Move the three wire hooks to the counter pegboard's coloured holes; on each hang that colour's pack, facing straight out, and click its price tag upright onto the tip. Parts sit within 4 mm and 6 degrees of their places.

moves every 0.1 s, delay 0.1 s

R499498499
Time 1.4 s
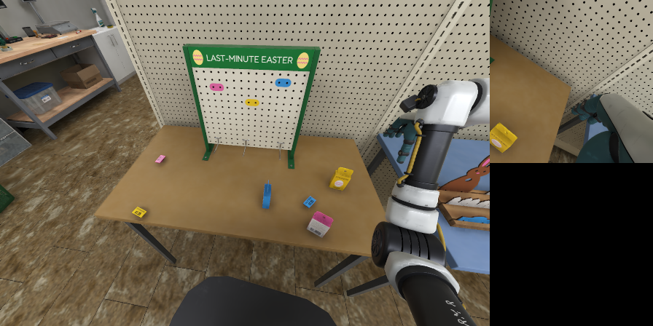C546 R611589354500600500525500597096t515488623i521606624m504606625r487607622l472604602e579598283 E514544

hold
Ri501500500r500489501l500498501
Ri502500500m501500500r500458494l502476507
Rm502500500r502436467l506446496
Rm502500500r503448447l507438468
Ri501500500r502475456l504462454
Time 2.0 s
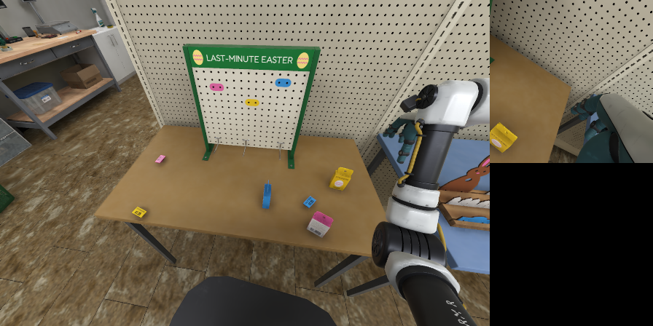C546 R611589354500600500525500597096t515488623i523605624m505606625r488551604l476564606e579598283 E514544

Rl502488462
Rl500500484
Rt504500500i498499500m499499500r501499496l502498496
Rt519511501i498496501m498485501r500499492l500500494
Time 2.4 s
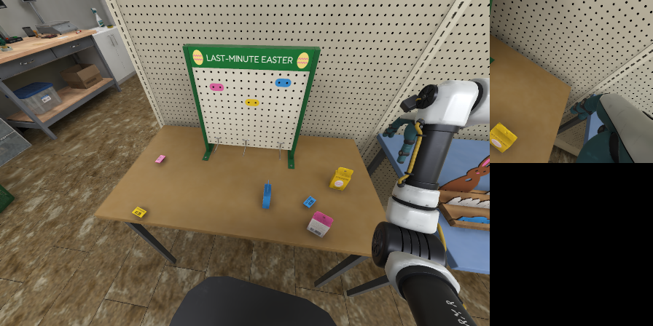C546 R611589354500600500525500597096t515488623i524605624m506606625r490539570l479539562e579598283 E514544

Rt518519502i498484503m498484501r500499492l500500494
Rt512535503i501484503m497487502r500500492l500500494
Rt505536501i503484503m499484499r500500495
Rt504533498i503483501m500484498
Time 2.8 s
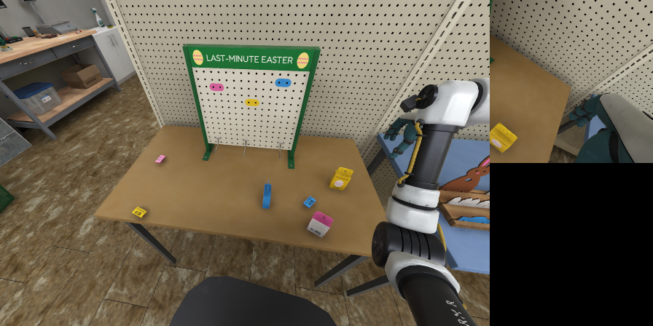C546 R611589354500600500525500597063t533513626i522590627m503590627r490538561l479538555e579598283 E514544

Rt503522496i501484500m502484497
Rt506512496i499484499m501485496
Rt507505497i498484497m501486495
Rt507502498i498484496m500486494
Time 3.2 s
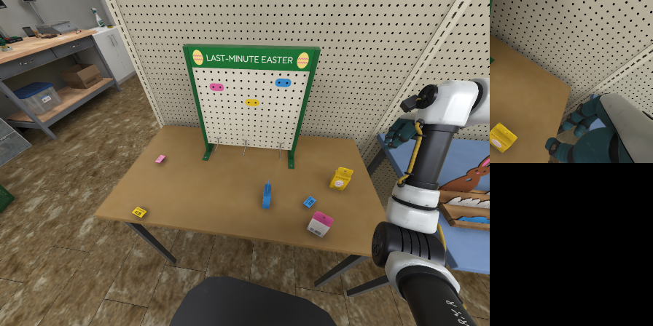C546 R611589354500600500525500597015t538540623i524570628m504569623r490538559l479538554e579598283 E514544

Rt507500499i498485496m500487494
Ri498485495m500487493
Ri498486493m501488492
Ri499487493m501489491
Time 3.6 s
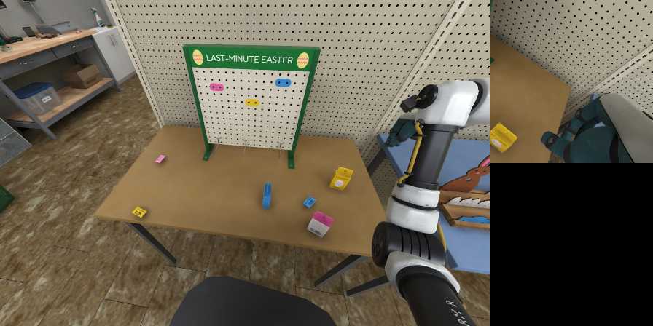C546 R611589354500600500525500597000t547541621i521550622m504552615r490538559l479538554e579598283 E514544

Ri499491494m500489491
Ri499493494m500490490
R498497499m500491490
R497496499i500497496m500492490
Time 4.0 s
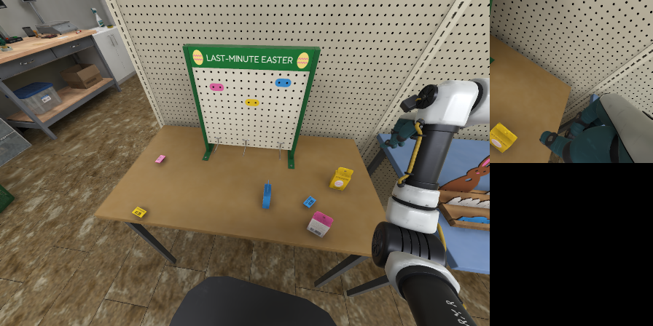C546 R611589354500600500525500597000t547540621i520538614m505539603r490538559l479538554e579598284 E514544

Ri500497496m500493489
Ri500497496m500494489
Ri500497496m500494489
Ri500498496m500497491
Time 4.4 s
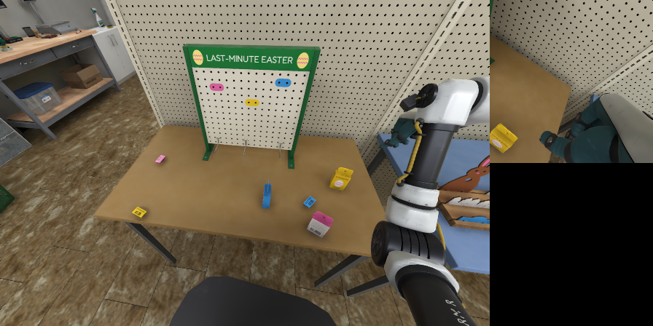C546 R610589354500600500525500597000t547540621i520535609m505530589r490538559l479538554e579598284 E514544

Ri500498496m500499493
Ri499499496m500501495 B500504501
Ri499499496m500501495 B499513504
Ri500499496m500502496 B499523508
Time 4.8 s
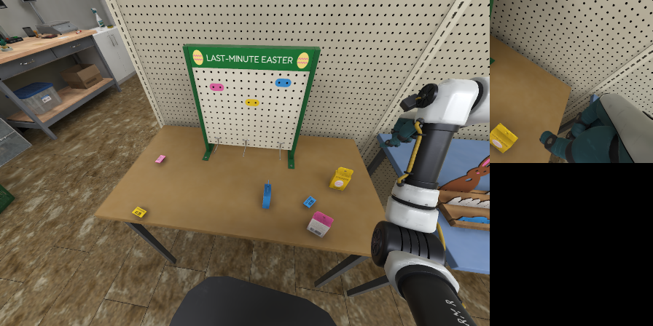C546 R610589354499600500525500597000t547541621i519532603m505529580r490538559l479538554e577598285 E514544

Ri500499496m500502496 B498533511
Ri500499496m500502496 B497542514
Ri500499496m500502496 B497549516
Ri500499496m500502496 B497556518
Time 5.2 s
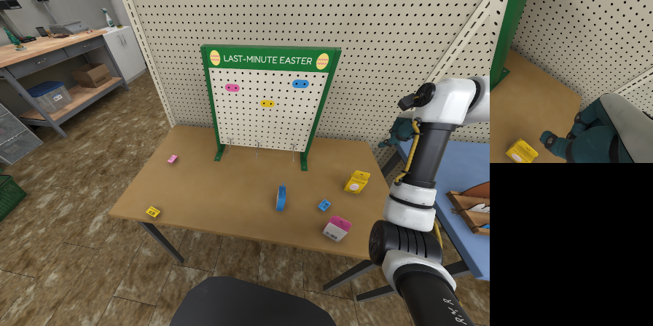C546 R609589354500600500525500597000t547541621i519531598m505531574r490538559l479538554e574598285 E514544

Ri500500496m500503497 B496562520
R499499499i500500496m500503497 B495565521
Ri500500496m500503497 B495568522
Ri500500495m500503496 B495569522
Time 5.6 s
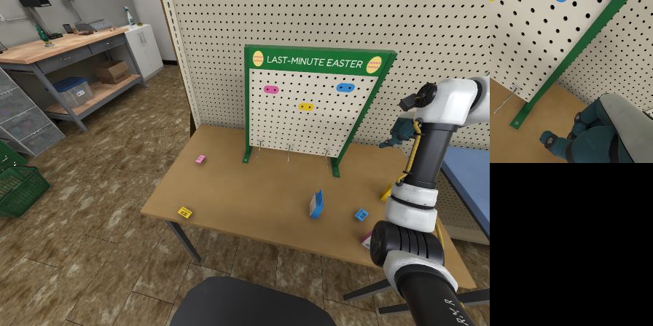C546 R610589354500600500525500597000t547541621i519530593m505535570r490538559l479538554e574598285 E514544

Ri500500495m500503496 B495568522
Ri500500496m500503497 B496565522
Ri500500496m500503497 B496562521
Ri500501496 B496557519
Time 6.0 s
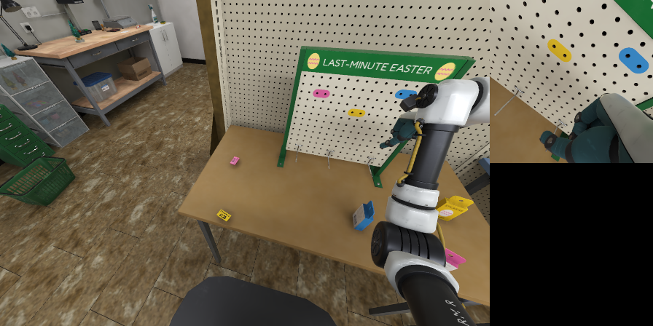C546 R611589354500600500525500597000t547541621i519530587m505538565r490538559l479538554e576598285 E514544

Ri500501496 B496550516
Ri500501496 B497543514
Rt500501499i500501496 B498534511
Ri500501496 B499525508
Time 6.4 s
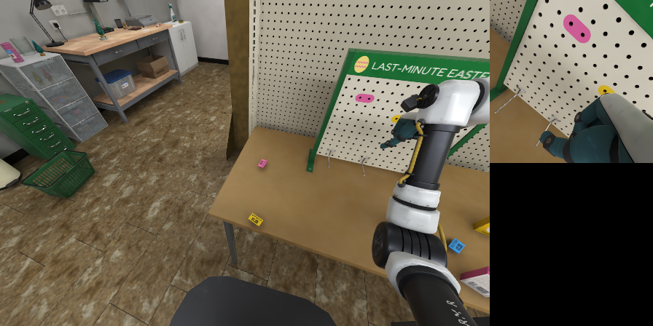C546 R611588353500600500526500597000t547541621i519532582m505540564r490538559l479538554e579598284 E514544

Rt500501499 B499516505
Rt500501499
hold
Rt500501499
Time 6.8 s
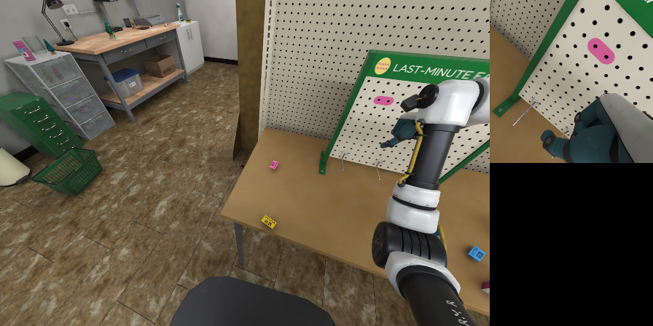C546 R611589354500600500525500597000t547542620i519532578m505540564r490538559l479538554e581598283 E514544

Rt500501500
Rt500501500
Rt500501500
hold
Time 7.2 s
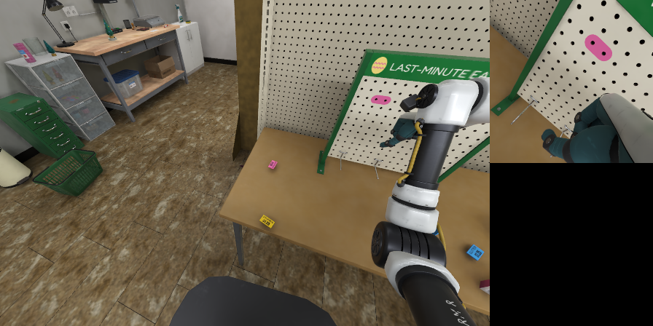C546 R610589354500600500525500597000t547543619i519532578m505540564r490538559l479538554e579598284 E514544

hold
hold
hold
hold
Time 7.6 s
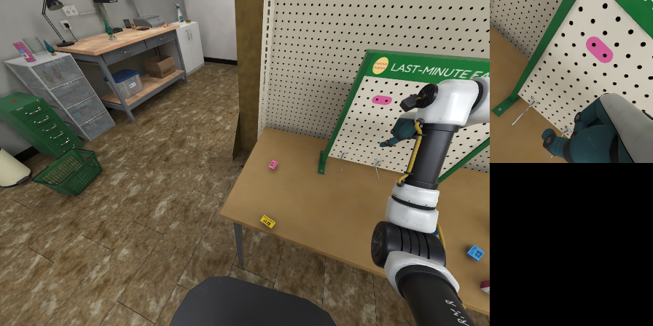C546 R610589354500600500525500597000t547544619i519532578m505540564r490538559l479538554e579598284 E514544

E491499
E468495
E435490
E401484
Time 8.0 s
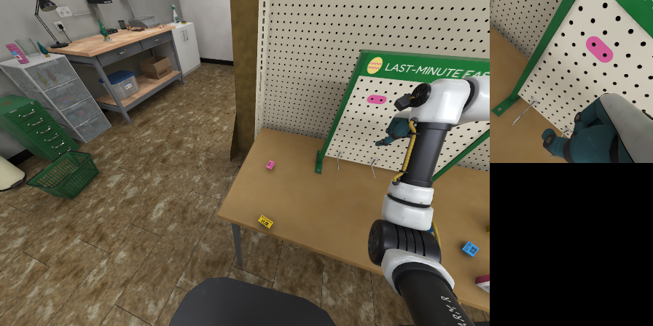C546 R602589361500600500519500598000t547544619i519532578m505540564r490538559l479538554e575598289 E510543

E377480
E364479
E367479
E384482
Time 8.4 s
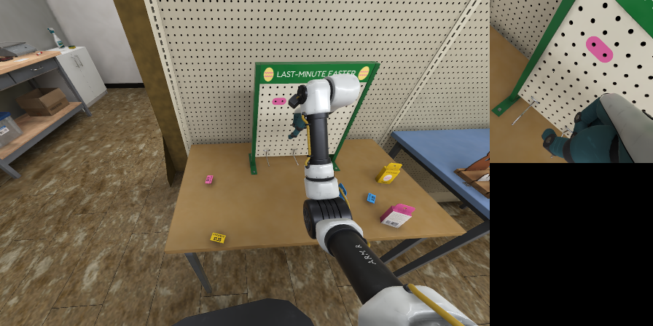C541 R526590394500600500468500595000t547544619i519532578m505540564r490538559l479538554e538600318 E481538

E414486
hold
hold
hold
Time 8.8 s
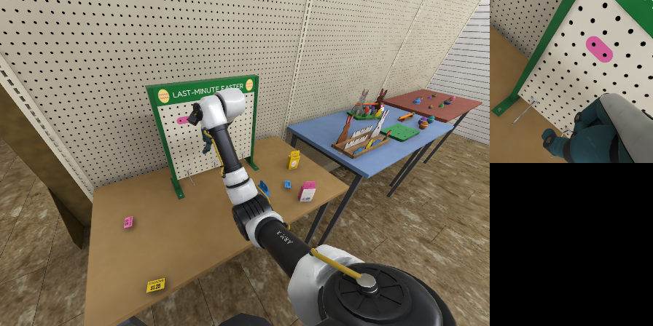C537 R468591392500600500437500577000t547544619i519532578m505540564r490538559l479538554e506601326 E460535

hold
hold
hold
hold
R498499498500505501500
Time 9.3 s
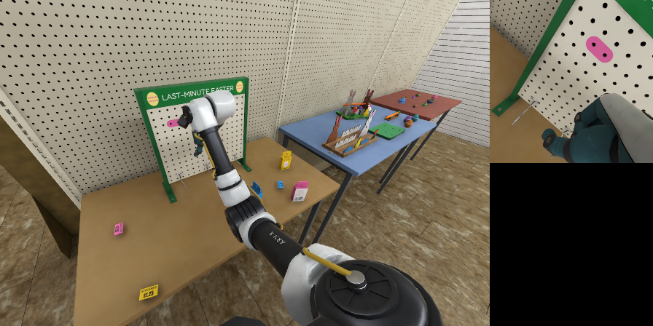C537 R465591392500600500436500576000t547544619i519532578m505540564r490538559l479538554e505601326 E459535

R495500497500510502500
R493502496499515503500
R491504495499518504500
R489507494499523506500
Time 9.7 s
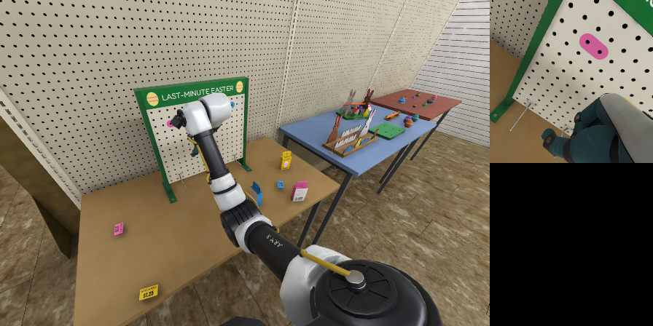C537 R463593391495600499451499587000t547544619i519532578m505540564r490538559l479538554e500603323 E459535

R488511494499526506500
R487515494499529506500
R486519493498530506500
R486523493498529507500
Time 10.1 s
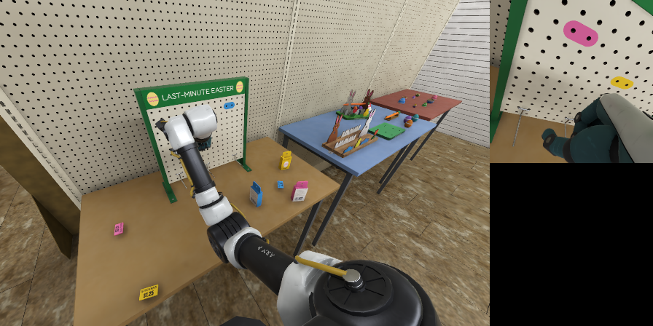C537 R457599389486599500489498599000t547544619i519532578m505540564r490538559l479538554e492607314 E459535

R486526493499529507500
R487531493499530507500
R486534493498530507500
R486538493498530507500
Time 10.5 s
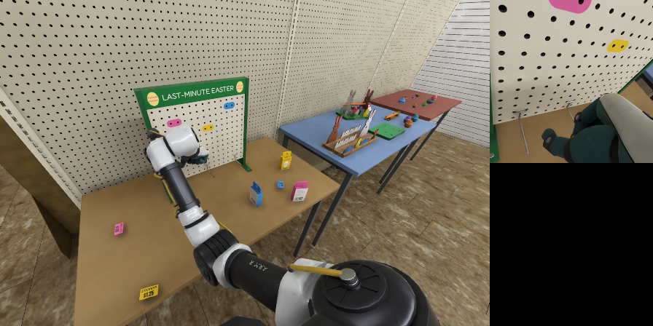C537 R451612387477597506531501595000t547544619i519532578m505540564r490538559l479538554e487611304 E459535

R485541493499530507500
R486545493499529506500
R486547493498529506500
R488545493499526506500
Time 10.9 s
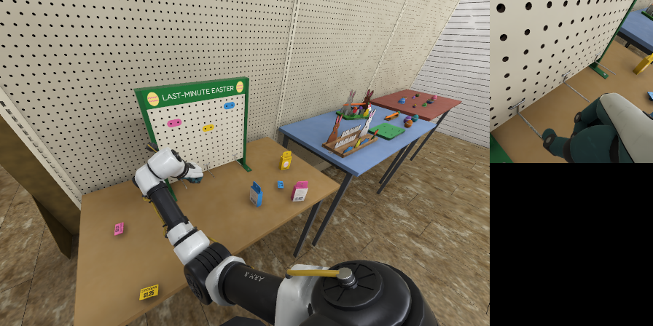C537 R445631386473595514566508575000t547544619i519532578m505540564r490538559l479538554e483612297 E459535

R489543494499524506500
R490538495499520506500
R491531498499517505500
R489520505500511503500
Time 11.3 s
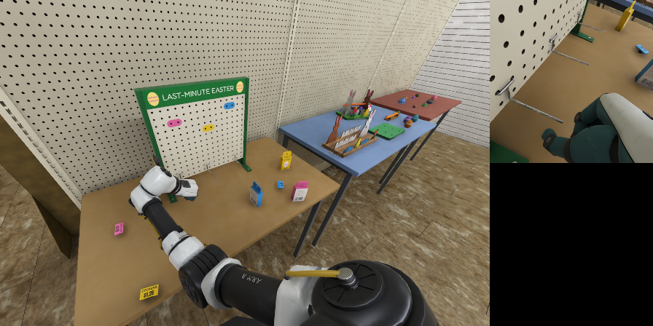C537 R441647384471593521584514552000t547544619i519532578m505540564r490538559l479538554e481611297 E459535

R487509512500506501500
R488500516500502501500
R490496515501501501500
R494491509502500502500
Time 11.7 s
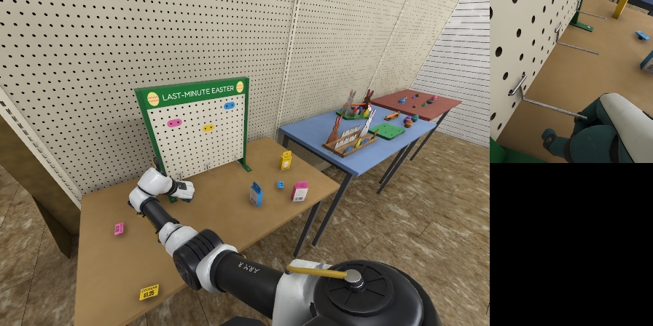C537 R436650390471593523587515547000t547544619i519532578m505540564r490538559l479538554e478602304 E459535

R497487502503500502500
R500484498504500502500
R500484497505499503500
R500484498505499504500
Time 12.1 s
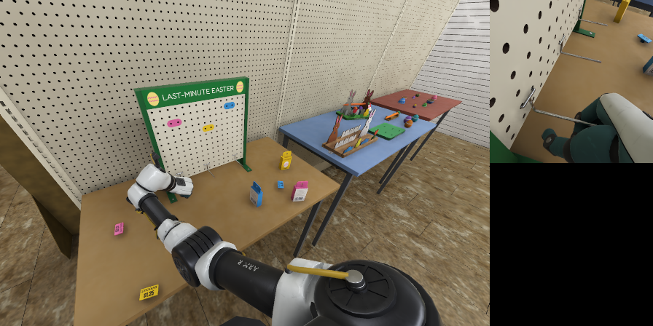C537 R436644391468591528586516548000t547544619i519532578m505540564r490538559l479538554e478604302 E459535

R500484499506500504500
R499484500506500504500
R499485501506500504500
R498485501506500504500
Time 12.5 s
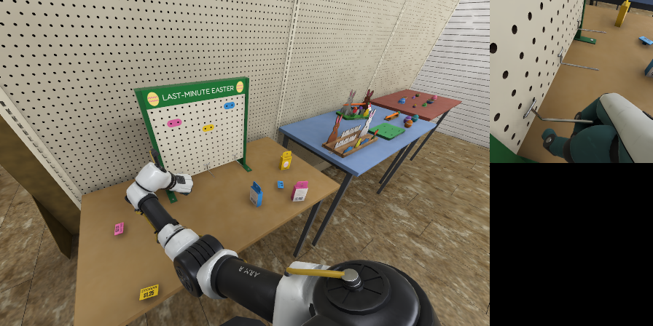C537 R435638392462586535585517550000t547544619i519532578m505540564r490538559l479538554e479607299 E459535

R498485502506500504500
R497484503506500504500
R497486503506500503500
R498491501504500502500
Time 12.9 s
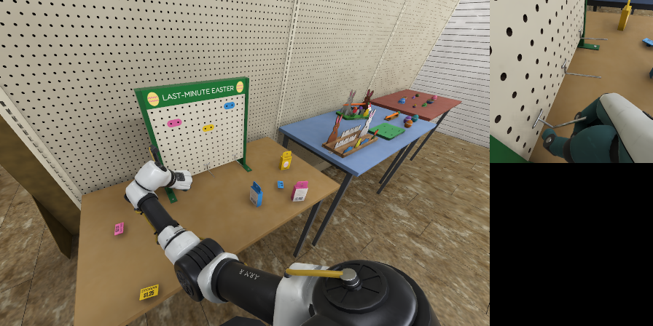C537 R434633394458581542584517551000t547544619i519532578m505540564r490538559l479538554e480608298 E459535

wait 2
R500498499
hold
Rt503521489
Rt500530482
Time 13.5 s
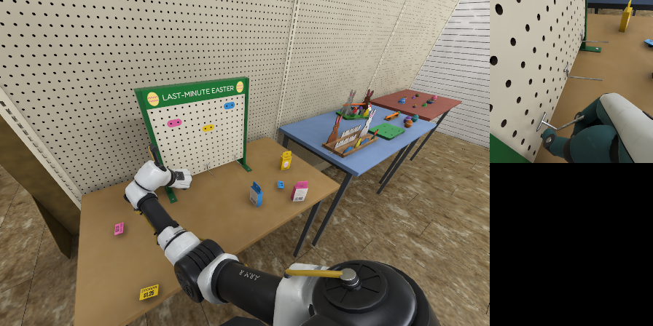C537 R434632394457580543584517552000t547547618i519532578m505540564r490538559l479538554e480609298 E459535

Rt499527483
Rt497517486
Rt497510489
Rt497507491
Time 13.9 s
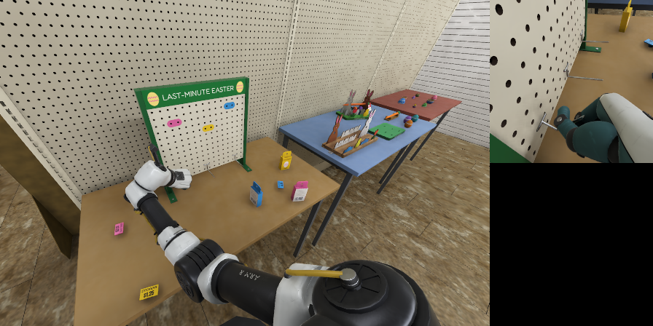C537 R434632394458580543584517552000t546576598i519532578m505540564r490538559l479538554e480608298 E459535

Rt497505492
Rt497504493
Rt497503494
Rt496501498i501500500
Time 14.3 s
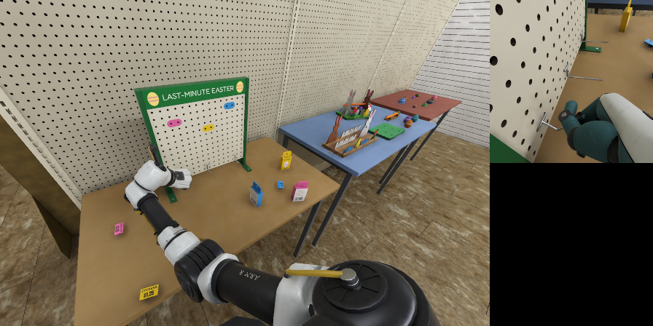C537 R434632394458580543584517552000t543581589i519532578m505540564r490538559l479538554e480608298 E459535

Rt497498501
Rt498495503
Rt499494503
R500497499t500497502i500500499
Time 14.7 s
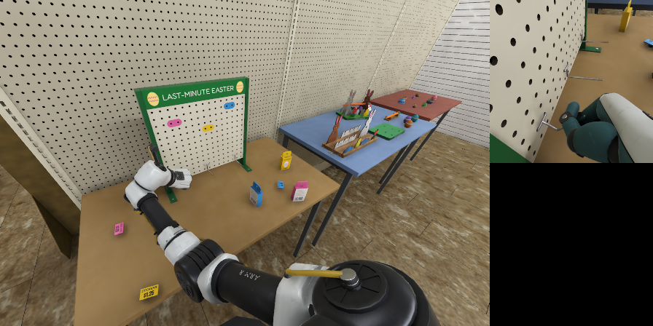C537 R434632394458580543584517552000t540578591i520532579m505540564r490538559l479538554e480608298 E459535

R497493504500501500500t499500500
R494489508t498503497i499501499
R495490507t498505495
Rt498504496
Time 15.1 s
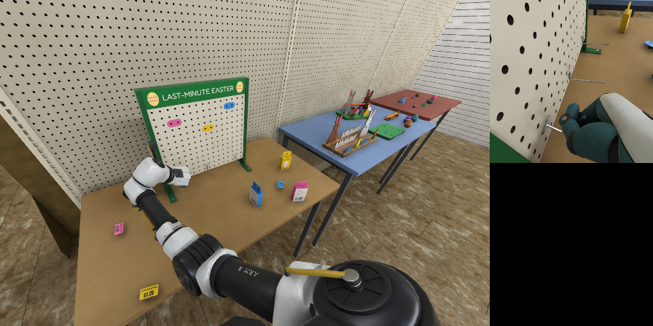C537 R432629397458580543584517551000t540579589i519533578m505540564r490538559l479538554e478605301 E459535

Rt498504496
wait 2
Rt496502499
Ri500499499
Rt496501500
Rt496500500i500499500
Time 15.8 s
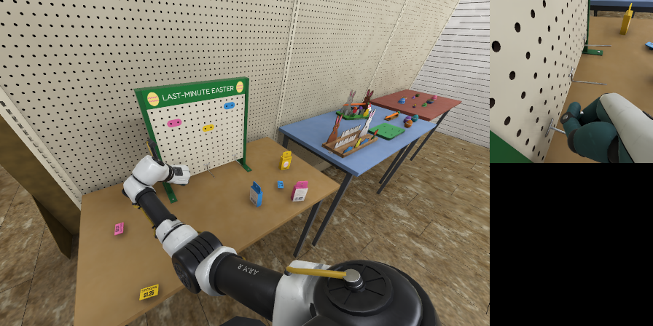C537 R432629397458580543584517551000t539580590i519533578m505540564r490538559l479538554e478605301 E459535

Rt496500501
hold
hold
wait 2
R499499499499500499500
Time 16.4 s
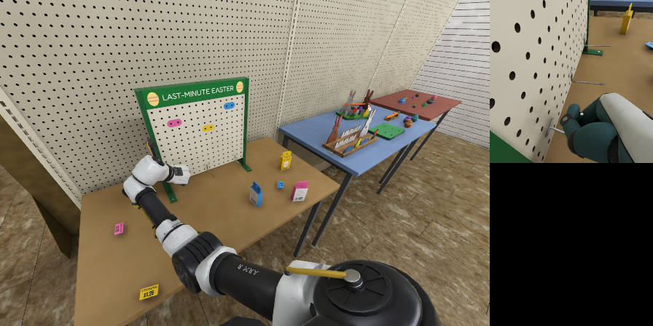C537 R432629397458580543584517551000t538579591i519532579m505540564r490538559l479538554e478605301 E459535

R499498498498499498500
R498498498497499498500
R499498498497499498500
R499497499496500497500
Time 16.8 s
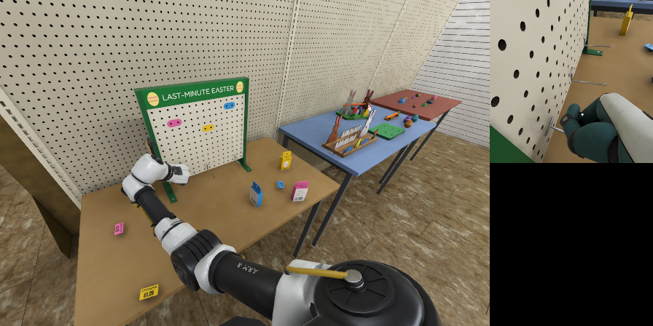C537 R432629397460582540584517551000t538579591i519532579m505540564r490538559l479538554e477603302 E459535

R500496499495500497500
R501496498496500497500
R503498495
R505498490499500499500
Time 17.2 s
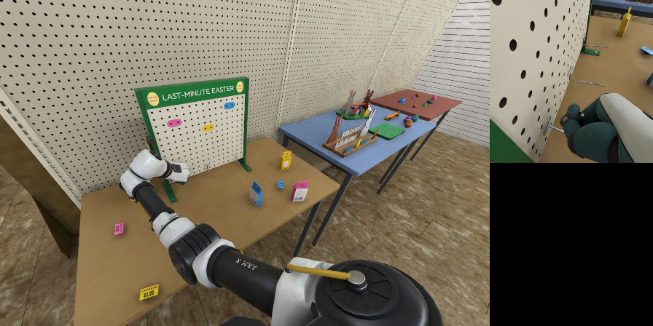C537 R433629396463586536585516550000t538579591i519532579m505540564r490538559l479538554e477601303 E459535

R508497486
R512491481
R516483478500501501500
R516467481501502501500
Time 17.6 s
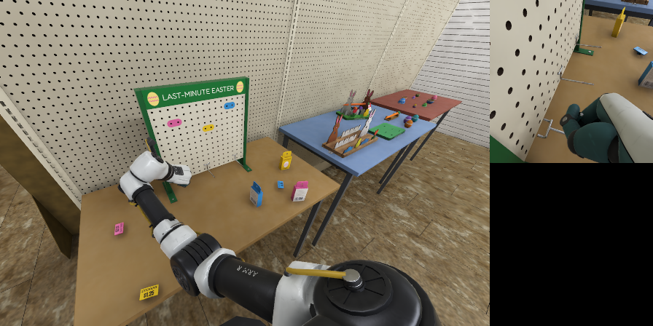C537 R437626389462586536585517549000t538579592i519532579m505540564r490538559l479538554e478607298 E459535

R515454486501503501500
R512446491501503501500
R510444494501503501500
R507444499500503501500
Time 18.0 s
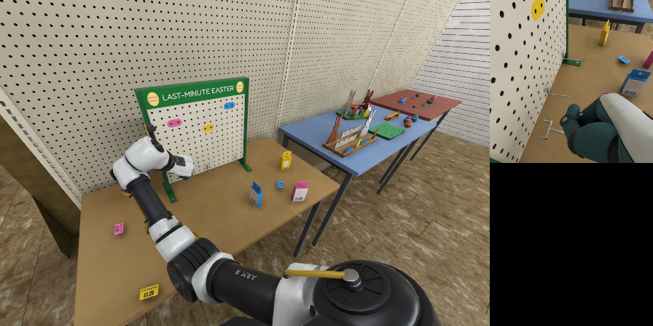C537 R443606385462584538587518546000t538578592i519532579m505540564r490538559l479538554e476604298 E459535

R504445502500503501500
R502444507501503501500
R500445510501503501500
R497448513501503501500
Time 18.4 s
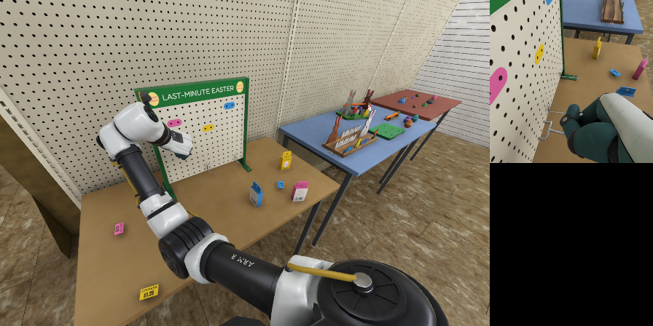C537 R444584388463584540588519543000t538578592i519532579m505540564r490538559l479538554e472591307 E459535

R495455514501503501500
R493466516
R492477516
R494488510
